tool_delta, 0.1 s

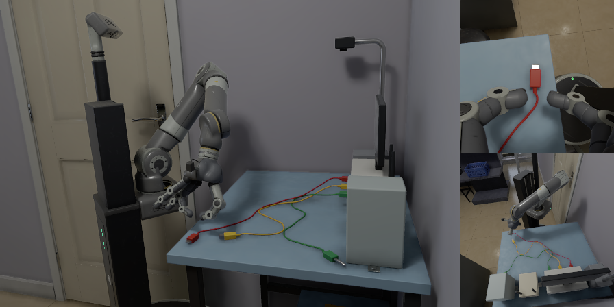R -128 444 1047, -25 90 -36, -87 -4 49, 25, tips 0 -25 158, 30 125 156, 0 23 160, -30 125 157. Camera 505, -1 24 97, 100 6 0

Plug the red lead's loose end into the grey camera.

R503502501500502499499t500500500i500500500m500500500r500500500
